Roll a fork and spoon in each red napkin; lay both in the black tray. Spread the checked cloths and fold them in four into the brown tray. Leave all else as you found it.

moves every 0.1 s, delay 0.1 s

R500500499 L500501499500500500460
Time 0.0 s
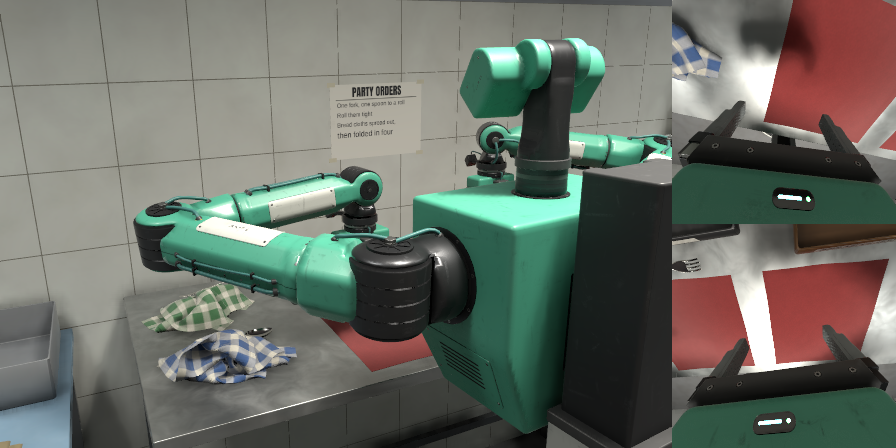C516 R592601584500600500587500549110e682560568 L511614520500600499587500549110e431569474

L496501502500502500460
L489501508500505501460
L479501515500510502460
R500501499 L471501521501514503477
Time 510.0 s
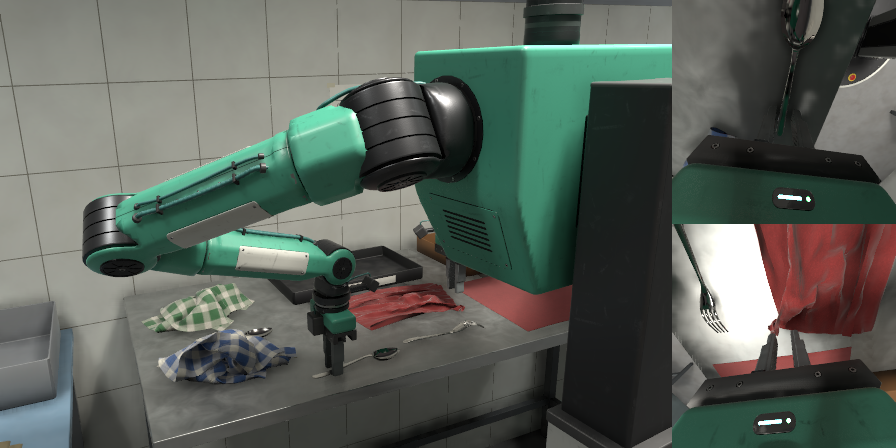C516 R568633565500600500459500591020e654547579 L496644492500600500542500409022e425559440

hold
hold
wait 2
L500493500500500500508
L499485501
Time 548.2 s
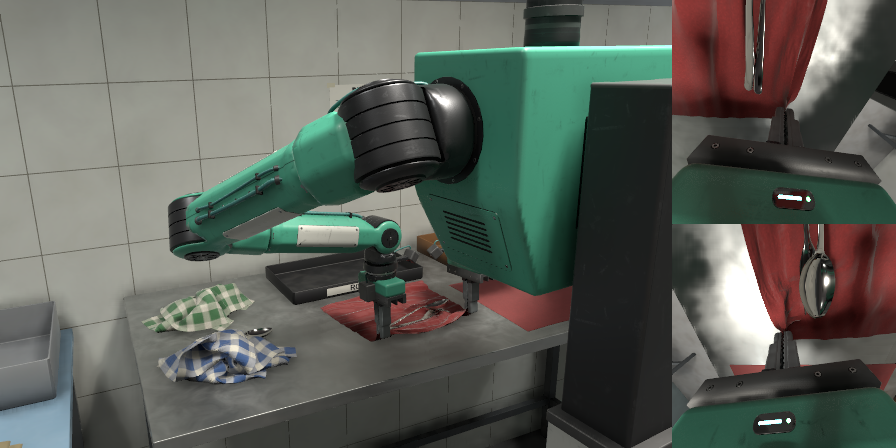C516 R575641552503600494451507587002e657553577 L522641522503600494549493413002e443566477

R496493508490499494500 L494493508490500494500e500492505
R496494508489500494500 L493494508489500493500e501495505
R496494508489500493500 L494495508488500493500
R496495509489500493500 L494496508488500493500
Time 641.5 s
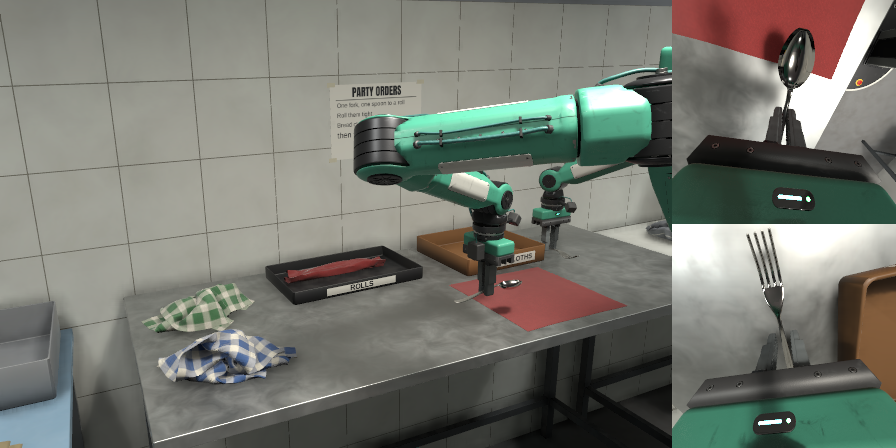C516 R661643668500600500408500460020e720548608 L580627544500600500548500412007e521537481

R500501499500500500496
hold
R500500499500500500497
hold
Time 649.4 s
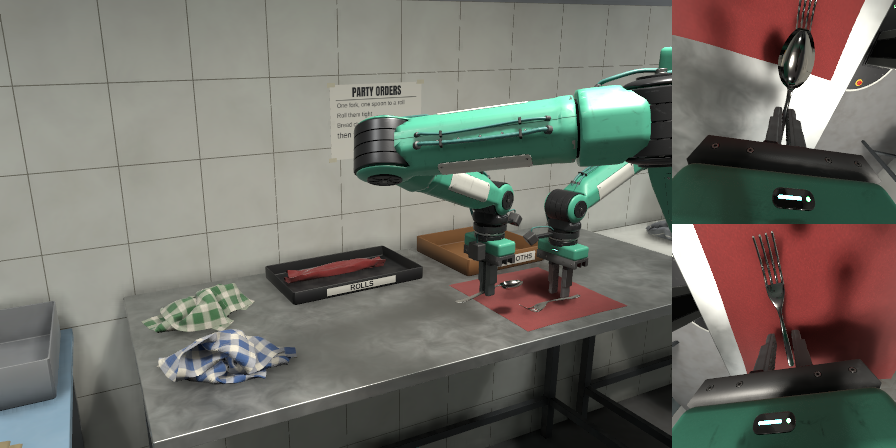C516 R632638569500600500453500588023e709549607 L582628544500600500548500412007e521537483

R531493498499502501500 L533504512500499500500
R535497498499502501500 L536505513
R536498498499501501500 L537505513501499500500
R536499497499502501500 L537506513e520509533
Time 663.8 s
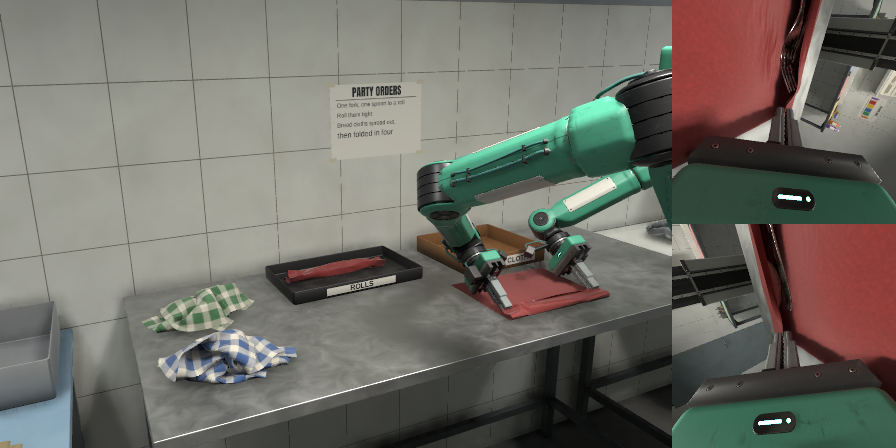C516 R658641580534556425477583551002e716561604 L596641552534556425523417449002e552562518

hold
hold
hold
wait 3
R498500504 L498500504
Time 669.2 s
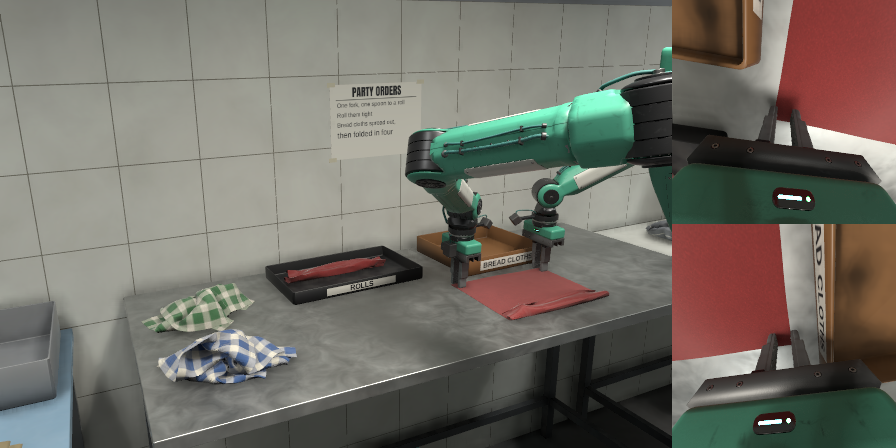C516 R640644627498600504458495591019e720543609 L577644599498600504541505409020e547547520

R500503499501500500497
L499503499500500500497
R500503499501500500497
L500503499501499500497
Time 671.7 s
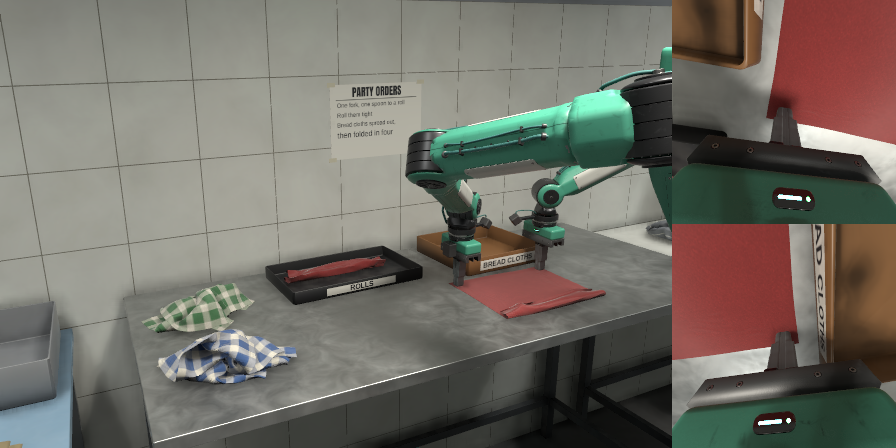C516 R640644627499600503459497591000e720544609 L577644599499600503542503409000e547547520

L500498499499500499500
R501499499500500500500
R500501499
R500501499500500500526 L500501500500500501526
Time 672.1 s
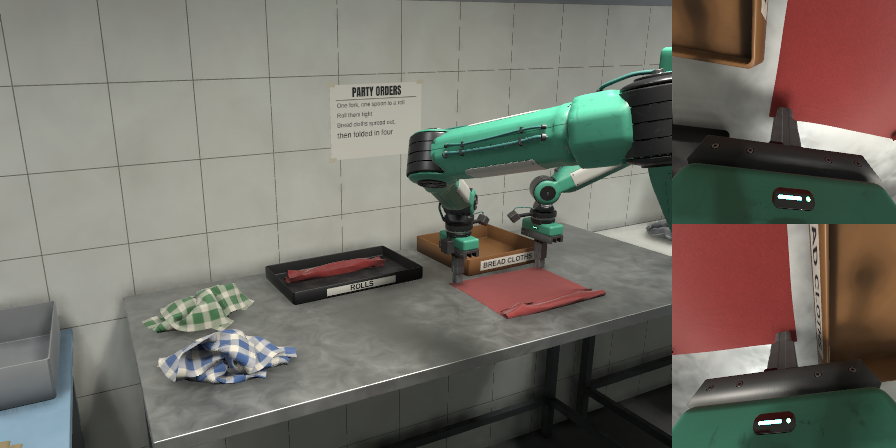C516 R640642627500600500458500591000e719543609 L576643600501600500542500409000e547547521

R500501499
L501500499
hold
hold
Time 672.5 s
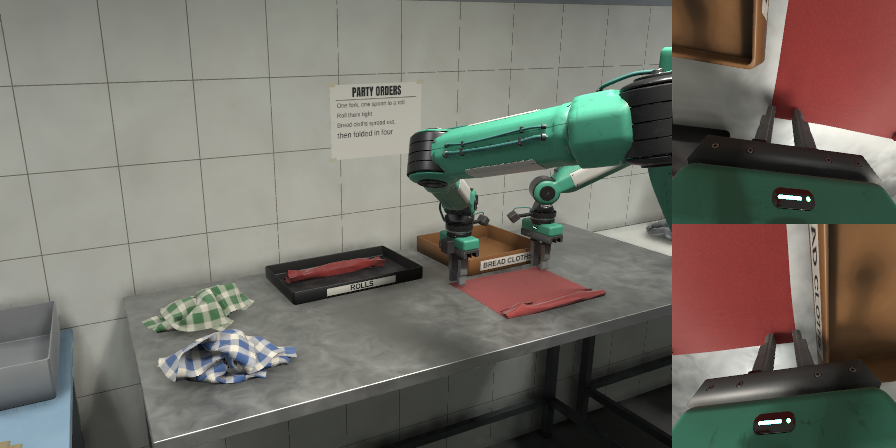C516 R640643627500600500458500591026e719543609 L576643600500600500542500409026e548547521

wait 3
R501504499 L500504499
R500508499 L500508499
L501507499
hold
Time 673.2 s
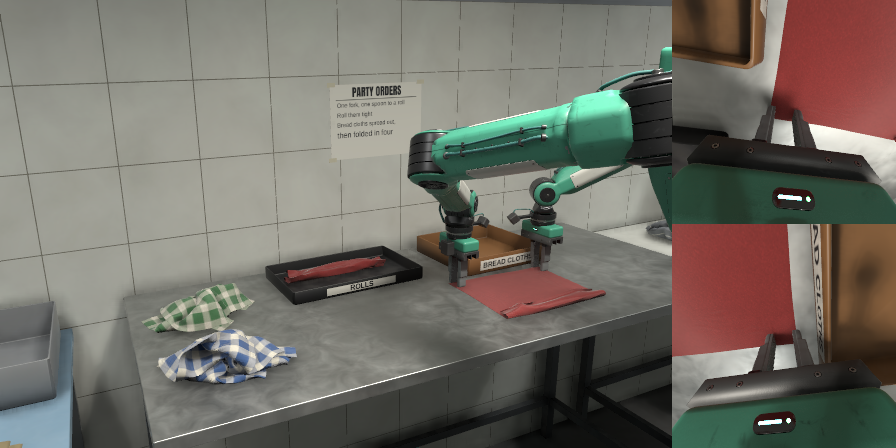C516 R640644627500600500458500591026e719544609 L576645600500600500542500409026e548548521

R501503499
hold
R501503499500500500497 L501502499500500499497
R501503499500500500508
R501503499499500500497 L500502499500500500497
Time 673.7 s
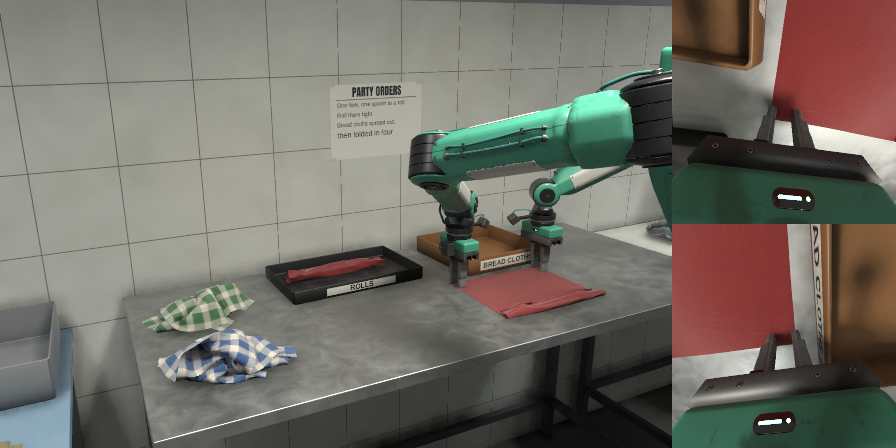C516 R639644627500600501458499591023e719544609 L576645600500600500542500409023e548548521

hold
R501503500500500500497 L500502499500500500497
hold
R501503499500500499497 L500502499500500500497
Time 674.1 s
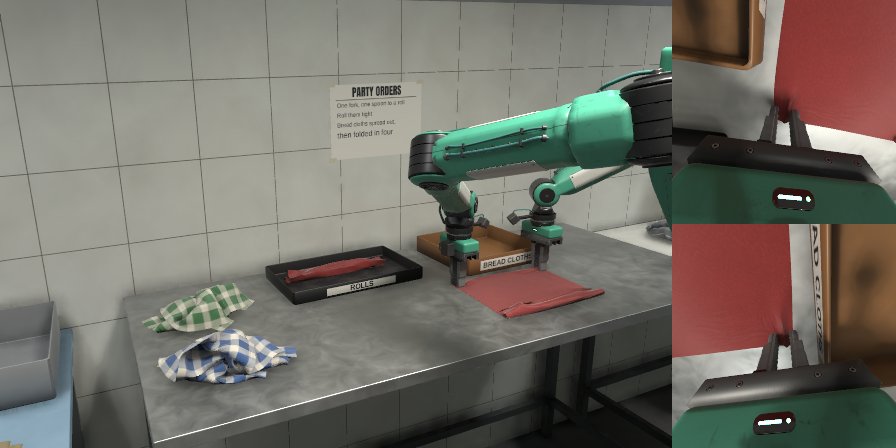C516 R639644627499600500458500591017e719545609 L576645600500600500542500409017e548548521

hold
R501503499500500500497 L500502499500500500497
hold
R501503499500500500497 L500502499500500500497
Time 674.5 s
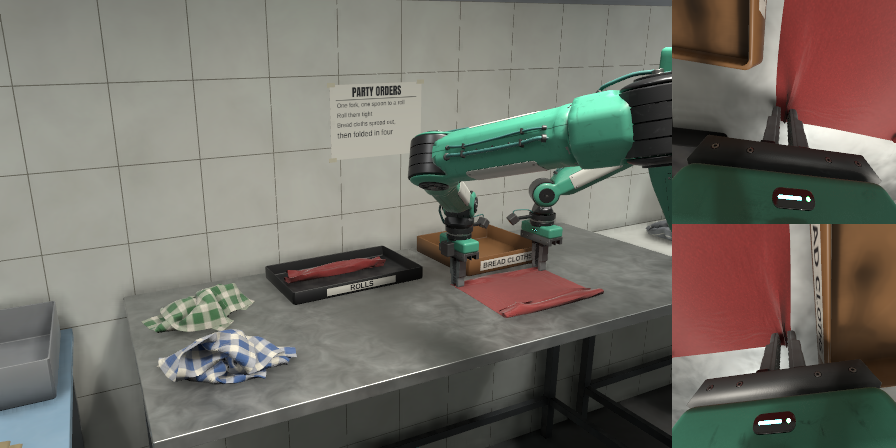C516 R639644627500600500458500591012e718545609 L576645600500600500542500409011e548548521

hold
R501503499500500500497 L500502499500500500497
hold
hold
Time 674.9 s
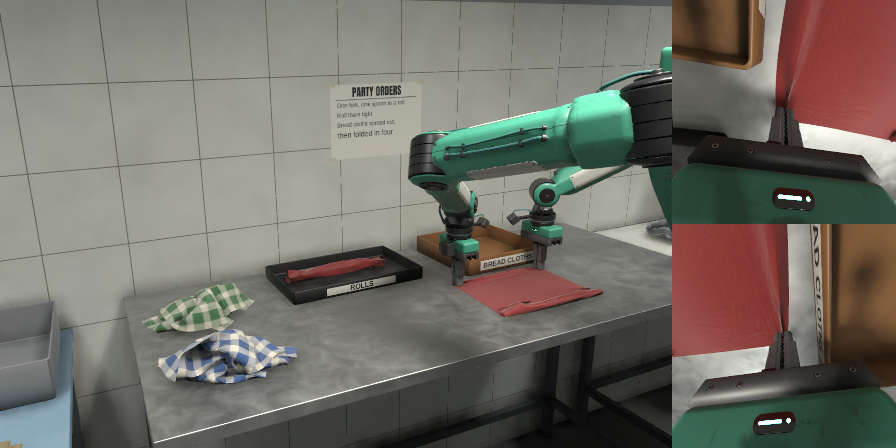C516 R639644627500600500458499591002e719545609 L576645600500600500542500409002e548548521

hold
hold
R501503499499500500496 L500502500500500500496
hold
hold
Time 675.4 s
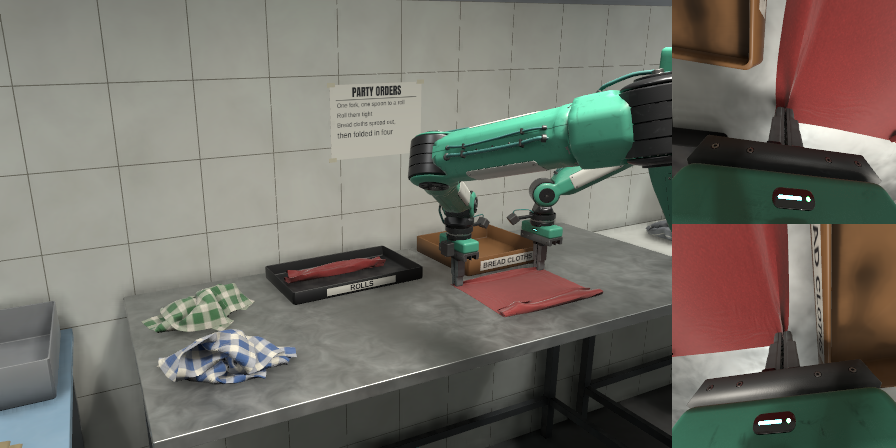C516 R639644627500600500458500591002e719545609 L576645600500600500542500409001e548548521

R501503499500500500508 L500502499500500500508
hold
hold
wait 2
R501503499500500499506 L500502499500500500506
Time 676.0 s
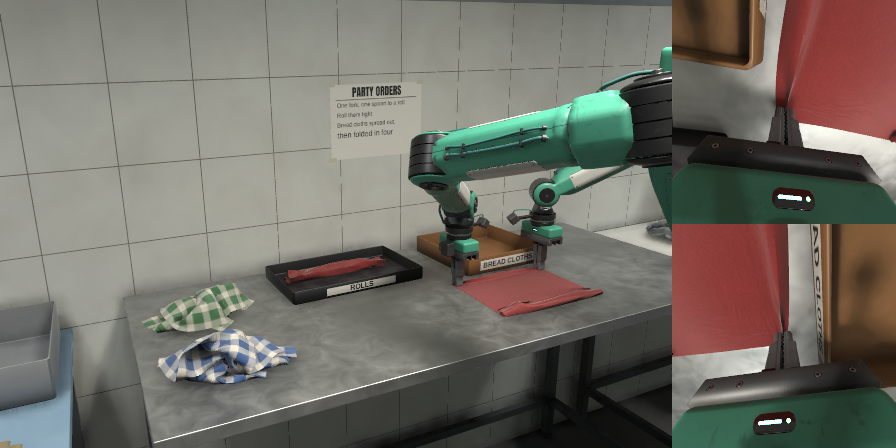C516 R639644627499600500458500591002e719545609 L576645600500600500542500409002e548548521

hold
R501503499500500500500
hold
hold
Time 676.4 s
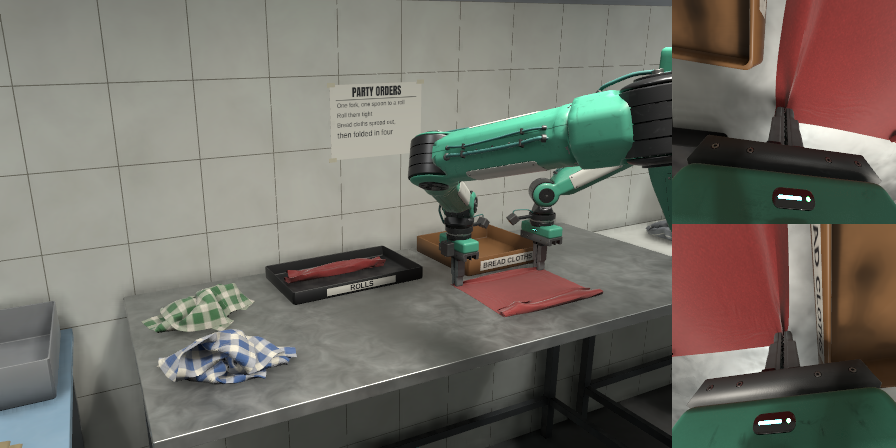C516 R639644627500600500458500591002e718545609 L576645600500600500542500409002e548548521

R501496499 L501495499
R502488498 L501488498e497489501
R501478498 L501478497
R501472498e506482503 L500471496
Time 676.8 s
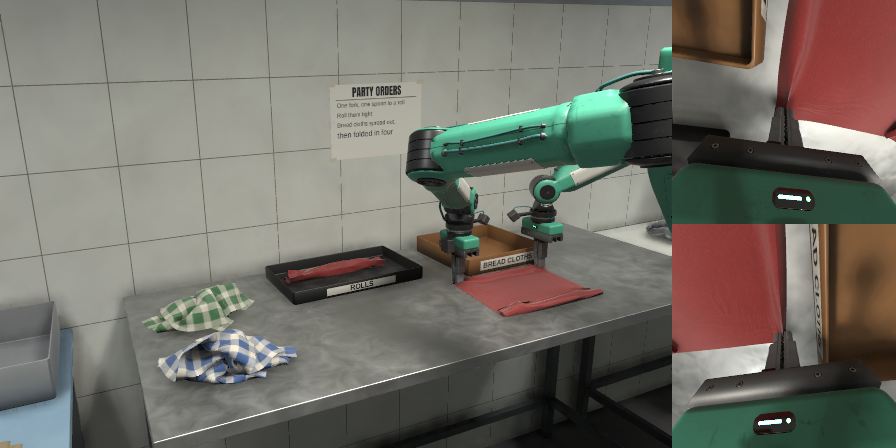C516 R640641627500600500458500591002e720543609 L576641600500600500542500409002e547546521

R501469498e506482503 L500468497
R500469500e506483502 L500469500
R499472503e502484502 L498471504
R497473506 L496472507
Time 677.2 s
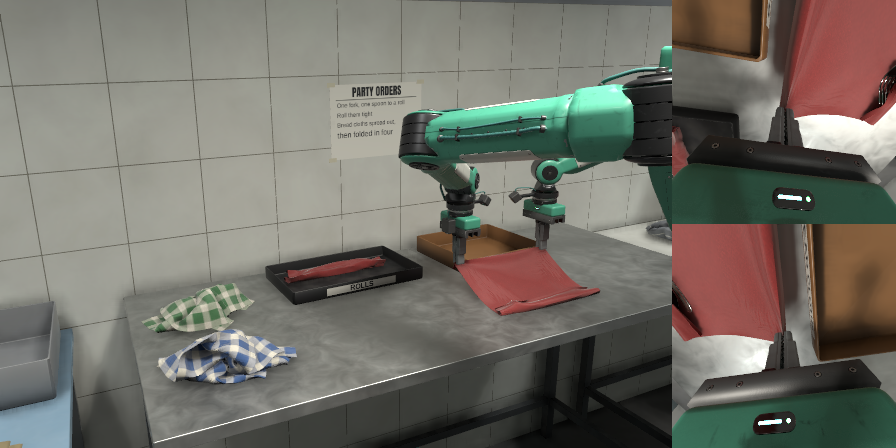C516 R640627627500600500458500591002e723536611 L576627599500600500542500409002e544538519

R496474506 L496475505501500501500
R497475505501500500500 L498475502
R502479494503500501500 L504479492503500501500
R508482483505500502500 L508483481504500502500
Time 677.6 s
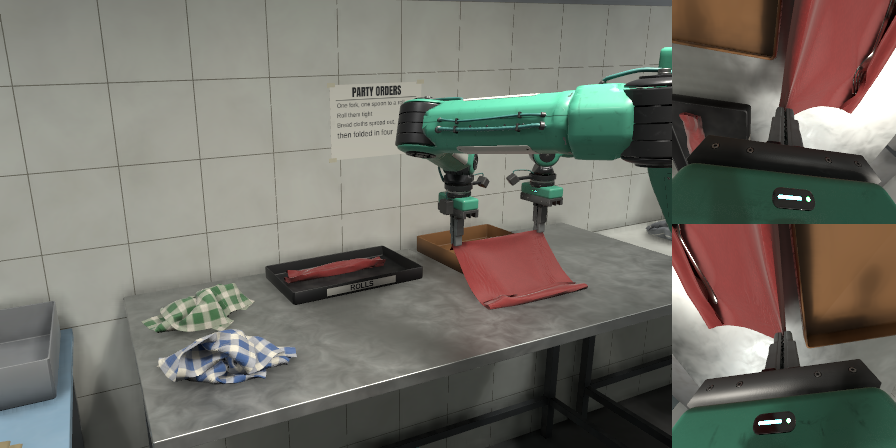C516 R638616629500600501458499591002e723530611 L575616601499600501542502409002e542532519

R511484477506500503500 L510485475505500502500e485484483
R511486475505500502500 L511486474505500502500e486484483
R511488475505500502500 L511488474505500502500e487488484
R512490475505500502500 L511490474505500503500e488489483
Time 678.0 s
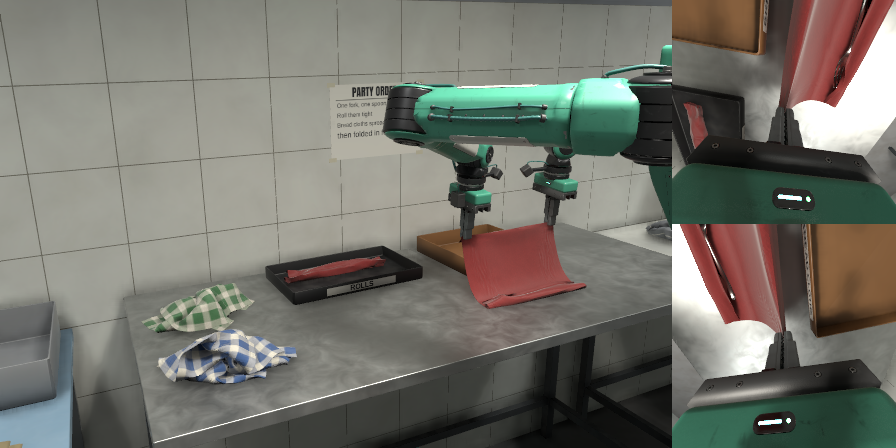C516 R642609620496600509458490590002e731524611 L579609591496599509541510410002e536526512

R512489475506500503500e514490499 L512489473505500503500
R512490474506500503500 L512490473505500503500e491491486
R512493474506500503500 L512493473506500502500e491497485
R512498473505500502500 L512498472505500502500
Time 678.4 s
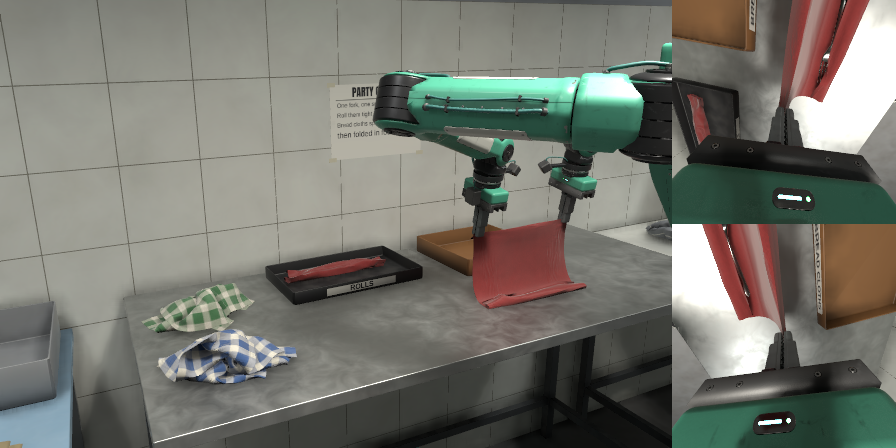C516 R646604610492598517459481589002e738520610 L584605581492598517541518411002e531520505

R512499474505500502500e506496499 L511498473505500503500
R513502473505500502500 L512502472505500503500
R513502472506500503500 L512503471506500503500
R513503472506500503500 L512503471506500503500
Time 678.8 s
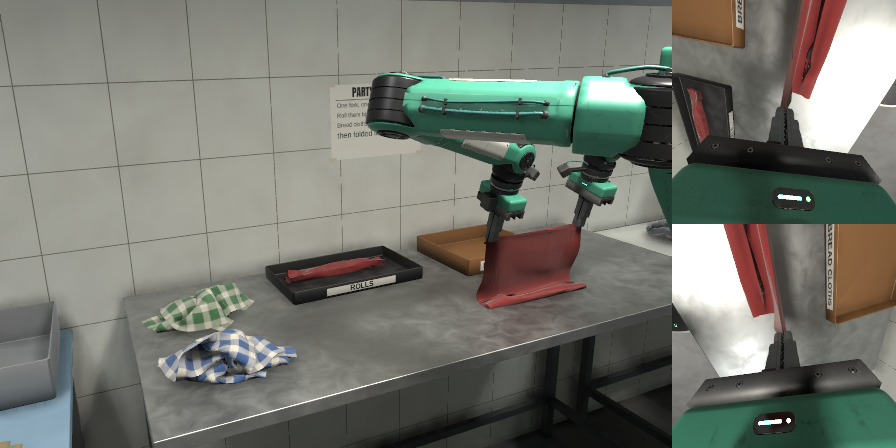C516 R652604597488596526460472587002e741520610 L589604568488596526540529413002e528521499

R512506474506500502500 L512506473506500502500
R512510475506500502500 L512510474505500502500e498507497
R511512476506500503500 L511513474505500503500
R512514476506500503500 L511514475506500503500
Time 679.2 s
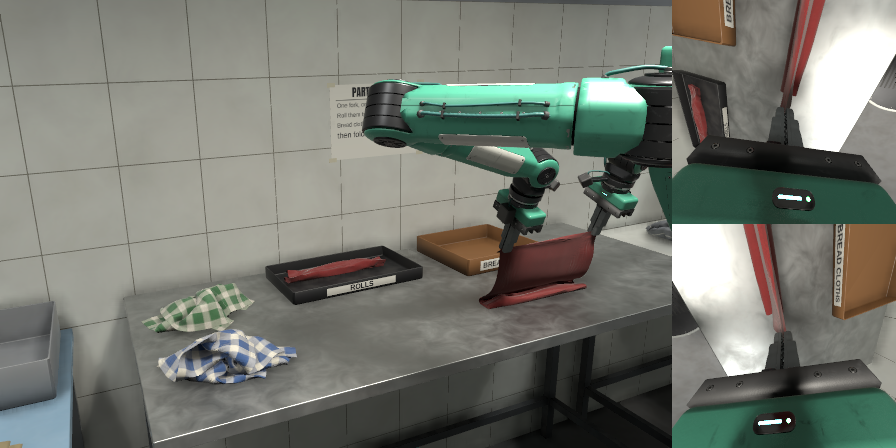C516 R657607586484593534461462584002e741524610 L594607557485593534539537416002e526524496

R512515475506500502500 L511515475506500503500
R511515476506500502500 L511514476505500503500
R510517478505500503500 L510517477505500503500
R510519480505500503500e487523498 L510519479506499503500
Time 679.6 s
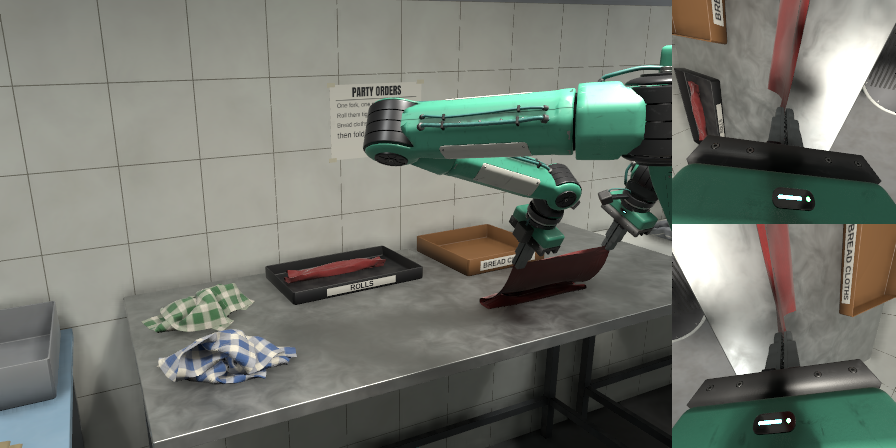C516 R661613576481589542463453580002e738533610 L599613546481589542537546419002e526531496

R510521481506500502500 L510521479506499502500e505524504
R509521481506500502500 L509521480505500502500e507524504
R508517485504500502500 L507517484504500502500
R506513489503500501500 L505513488503500502500
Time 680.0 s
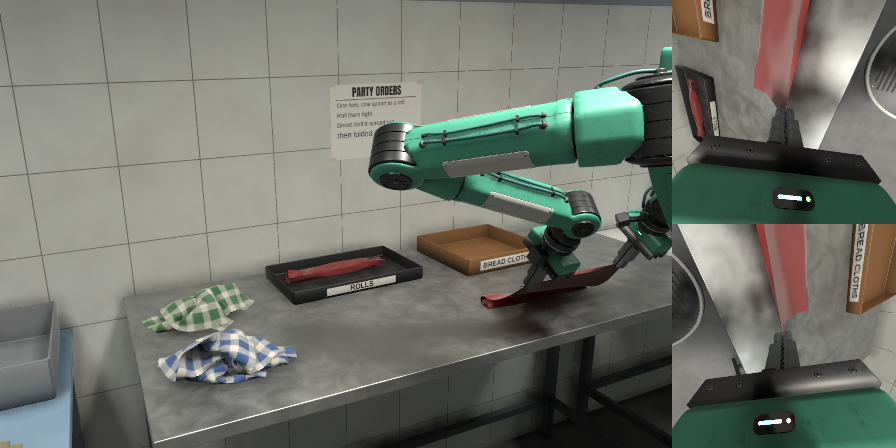C516 R665622568477584549465446576002e732544609 L602622538478584549535554423002e528542497

R504507494 L503507494
hold
L500501499
hold
hold
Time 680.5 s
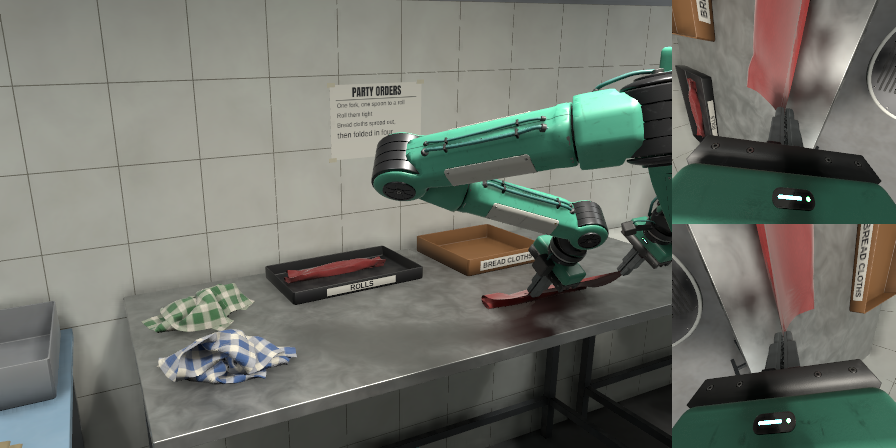C516 R666624566477583550465444575002e730549608 L604624536477583551534556424002e530547497

hold
R501504498 L500504498
R501508496501500501500 L500508497
R501512495 L500512495
R501515494 L500515494501500501500
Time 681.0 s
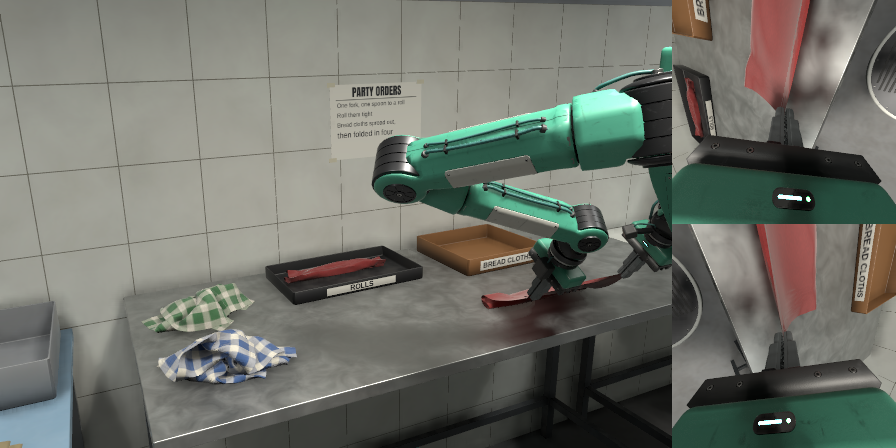C516 R666626565476583551465444575002e730550608 L603626535477583551534556424002e530548497

R502517493 L500516494e501517491
R502517493501500500500 L501517495501500500500e500522485
R501517493e500518494 L500517495
R501517494e508522492 L500517495501500500500
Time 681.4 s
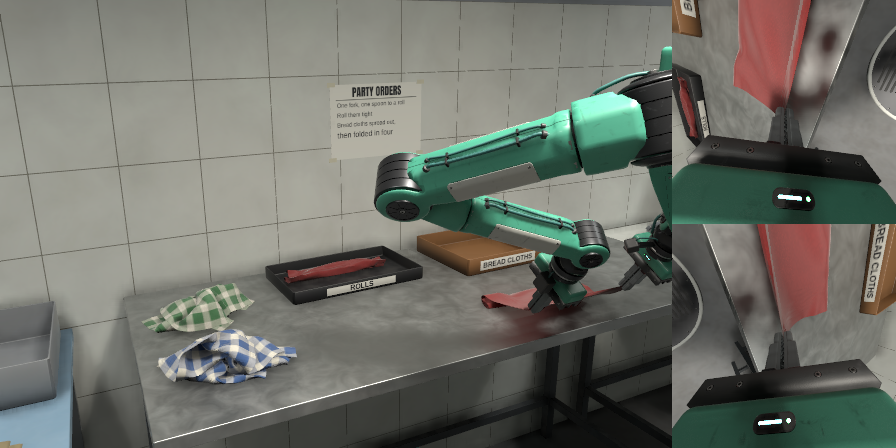C516 R666633562476582552465443575002e728556606 L604634533477582552534557425002e530555493

R502517496e508519492 L501517496
R502517497e503512495 L502517498e503516492
R501514498e503510495 L501514498e502516487
R500510498e505510495 L500510498e501512488
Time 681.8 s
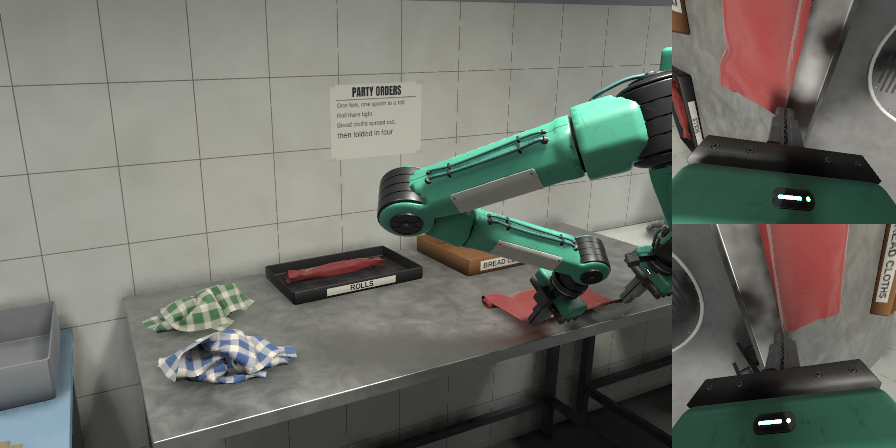C516 R667640561476582552465443575002e730564603 L604641532477582552534557425002e531561491

L500505498
R501503499
hold
hold
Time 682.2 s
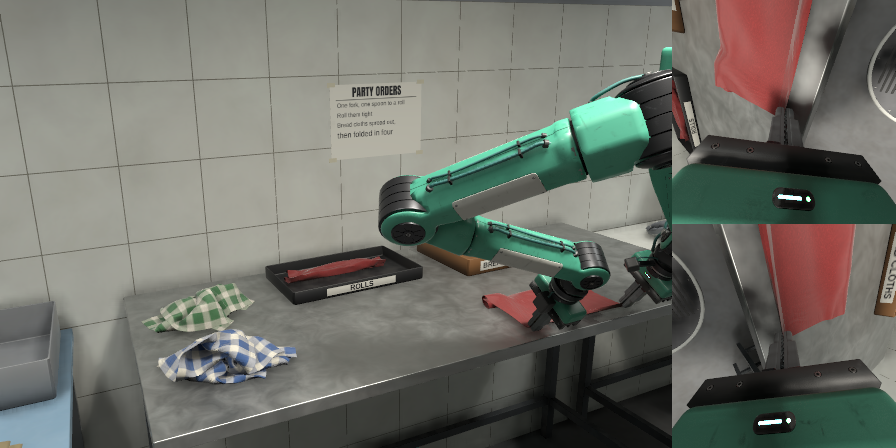C516 R667642560476582552465443575002e731566602 L604642532477582552534557425002e531564487

hold
R500500499500500500511 L501500499500500501511
hold
hold
L500501499
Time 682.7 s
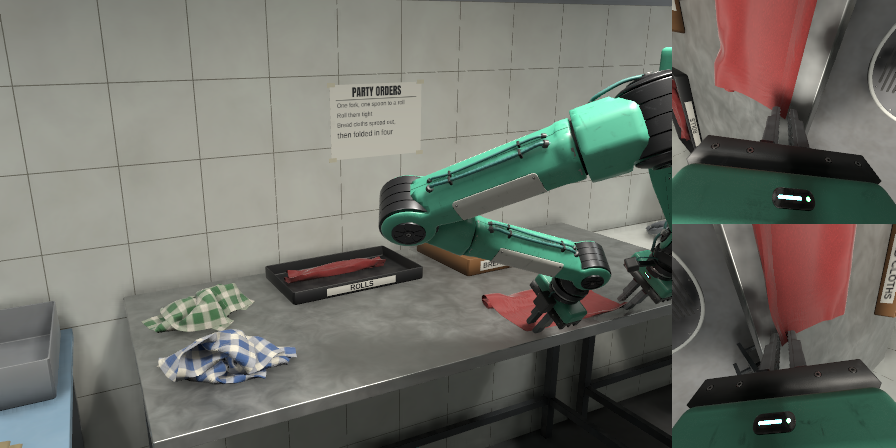C516 R666642560476582552465443575013e731566602 L604642532476582552534557425013e531564488

hold
hold
R501501500
hold
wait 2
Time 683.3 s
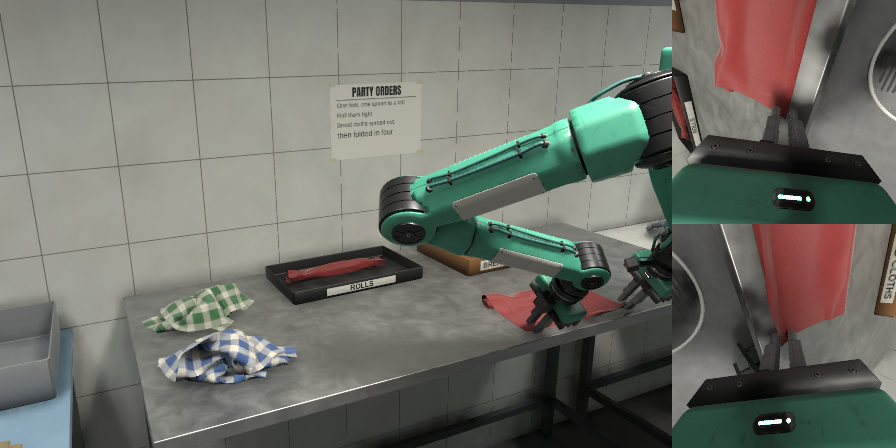C516 R667642560476582552465443575013e732566602 L604642531476582552534557425013e531564488

R502496496501500500507 L502496497500500500507
R503491494500500500500 L503491495499500499500
R501487498494500498500 L501486498494500497500
R499484503489500495500 L499484503489500495500
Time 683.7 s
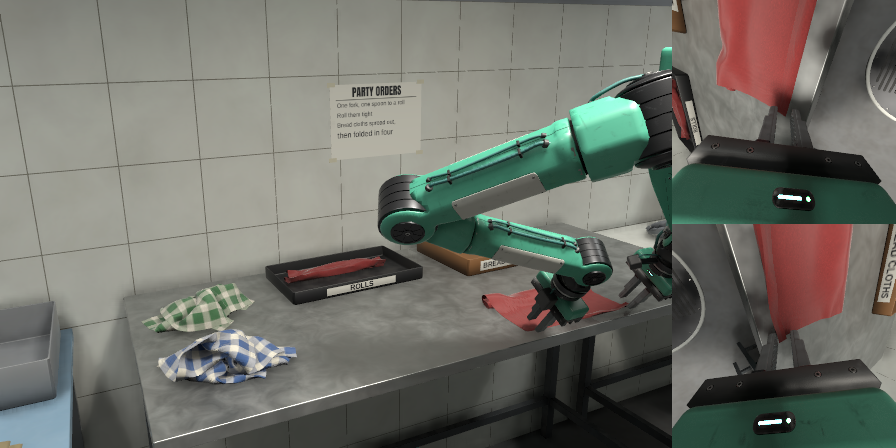C516 R667639559477583551465444575020e731566602 L604640530477583550534555424020e531564488

R497485509487501493500 L497485509486500494500
R495488512486500493500 L495488513486500493500
R492494517488500494500e508470509 L493494519489500494500
R489498522490500495500 L491499524491500496500
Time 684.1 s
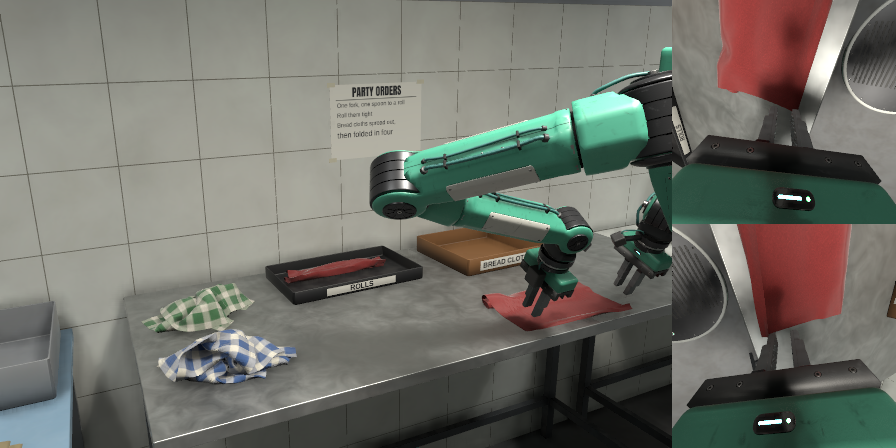C516 R665633564485593533461463584020e736555606 L602633535485593533539536415020e527553489

R487501525491500496500 L490502526491500496500
R488503525491500496500 L489503527491500496500
R488503525492500496500 L489503527492500496500e502486512
R488502525492500496500 L489502527492500496500
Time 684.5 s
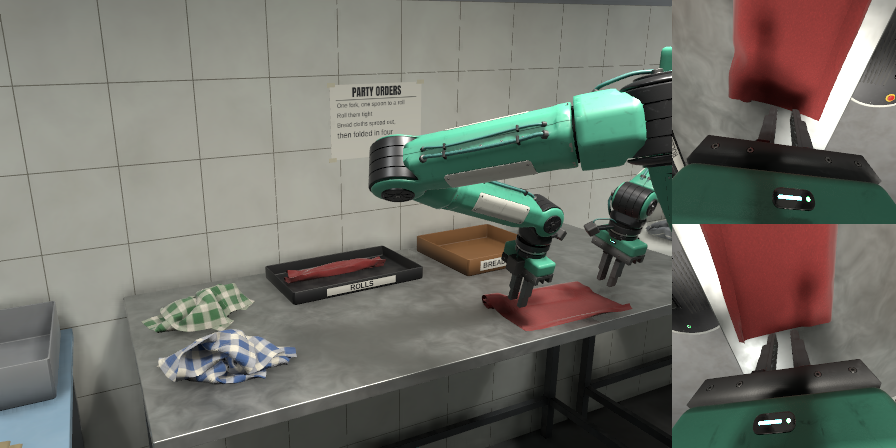C516 R660634575491598520459478589020e738546608 L598634547491598520541522411020e527547493

R488502525491500496500 L489502526492500496500
R488502524492500497500 L490502525492500496500
R490502520494500497500 L492502521493500497500
R493502513495500498500e494494502 L494501515496500498500
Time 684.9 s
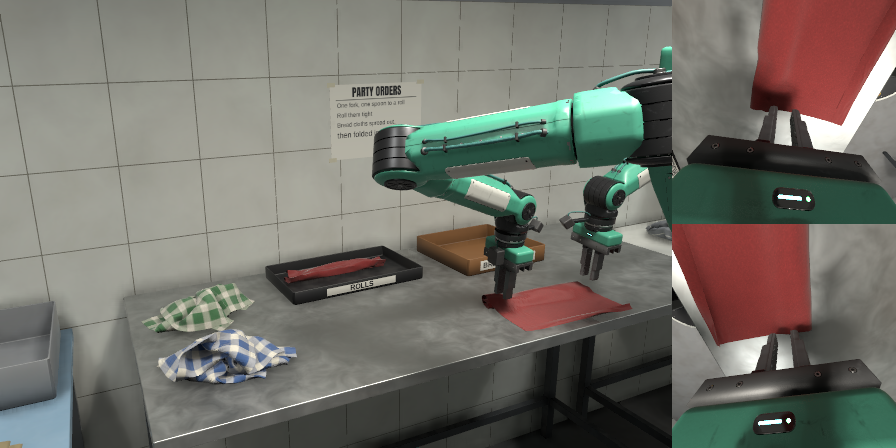C516 R655634585496599509458490590020e737542609 L594635557496600509542510410020e529543499

R497501506 L497501507498500499500
hold
hold
hold
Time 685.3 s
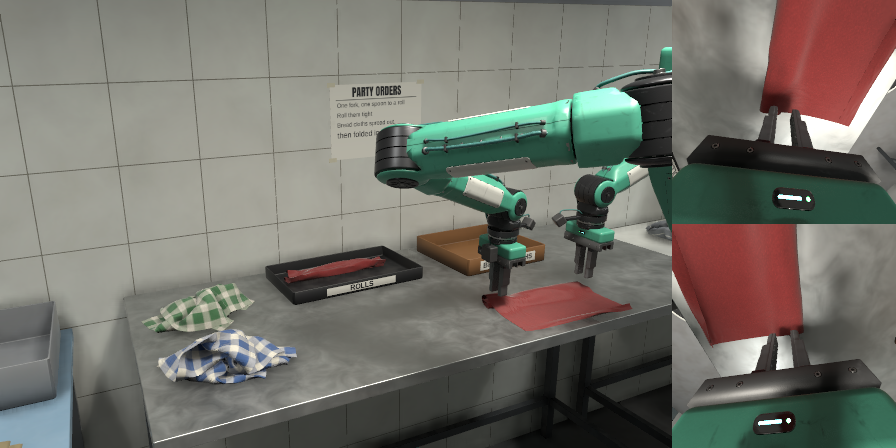C516 R653634589497600504458495591020e735541609 L592635562498600505542505409020e531543501

R500504499500500499506 L500504500500501500505
R500508499 L500508500
R500512498500501500500 L501512500500502500500
R501514498 L501514501
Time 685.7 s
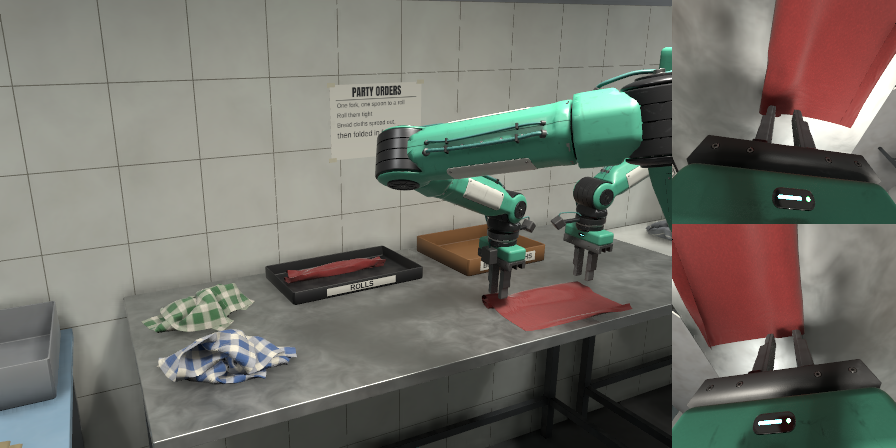C516 R653637589498600504458495591026e735541609 L592637562499600505541505409025e531543501

R501515498 L501516501500502501500
R500515499501501500500 L501515501501503501500
R500513498 L501512501501502500500
R500509498 L501509501500501500500
